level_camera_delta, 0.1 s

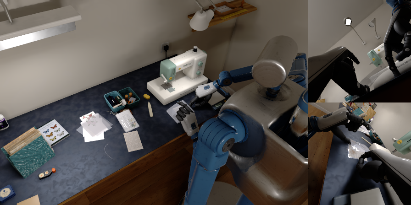R 371 1319 1304, -6 100 1, -100 -6 -7, 0, tips 46 110 134, 41 156 172, 8 57 91, -14 53 84, -31 54 77. L 205 1251 1193, -57 14 81, 8 99 -11, 67, tips 21 -6 176, 21 -127 178, 9 -62 106, -14 -57 94, -31 -56 84. Camera 1328, 2 70 71, 100 -3 0

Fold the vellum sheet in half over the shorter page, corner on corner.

R497496498t501500500i500500500m500500500r500500500l500500500 L500502500500500500506t500506499i500500500m500500500r500500500l500500500
